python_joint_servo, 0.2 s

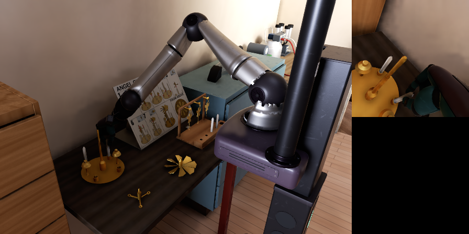R joints 11 67 44 95 59 -32 -85, 602 213 90, 1 2 -100, 96 26 2, 0, tips 16 35 124, 16 56 126, 6 45 63, -10 43 56, -22 41 51. Torso joints 765. Base. Camera -196 796 740, 53 -69 -49, -79 -62 2
arm.servo_j([0.192, 1.168, 0.772, 1.654, 1.038, -0.550, -1.485])
arm.gripper.move(0.000)
arm.move_thumb(0.016, 0.035, 0.124)
arm.move_index(0.016, 0.056, 0.126)
arm.move_middle(0.006, 0.045, 0.063)
arm.move_ring(-0.010, 0.043, 0.056)
arm.move_little(-0.022, 0.041, 0.051)
torso.move(0.765)
base.move(0.000, 0.000, 0.000)

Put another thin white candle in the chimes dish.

arm.servo_j([0.192, 1.173, 0.772, 1.652, 1.031, -0.551, -1.480])
arm.move_thumb(0.016, 0.040, 0.123)
arm.move_index(0.017, 0.051, 0.125)
arm.move_middle(0.006, 0.044, 0.064)
arm.move_ring(-0.010, 0.043, 0.055)
arm.move_little(-0.021, 0.041, 0.052)
